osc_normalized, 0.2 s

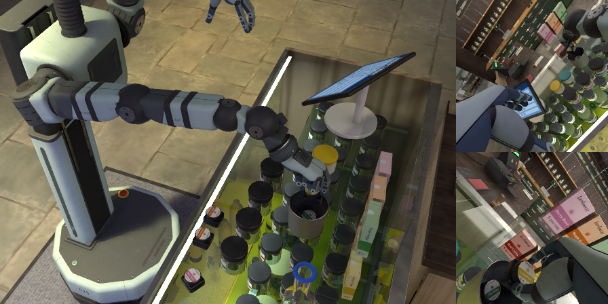R 780 -196 131, 18 -1 -98, 98 -9 18, 21, tips 13 16 105, 13 61 105, 5 38 52, -8 35 48. L 486 34 348, 0 0 -100, -100 0 0, 81, tips 13 10 103, 18 -89 104, 3 -89 105, -11 -90 102. Camera 874 -913 975, -26 64 -72, 93 38 0

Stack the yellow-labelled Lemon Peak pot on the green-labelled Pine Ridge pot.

[0.006, -0.003, -0.046, 0.000, 0.000, 0.000, 0.87, 0.000, 0.000, 0.000, 0.000, 0.000, 0.000, 0.000, 0.000, 0.000, 0.000, 0.000, 0.000, 0.000, 0.000, 0.000, 0.000, 0.000, 0.000, -1.00, 0.000, 0.000, 0.000, 0.000, 0.000, 0.000, 0.000, 0.000, 0.000, 0.000, 0.000, 0.000]
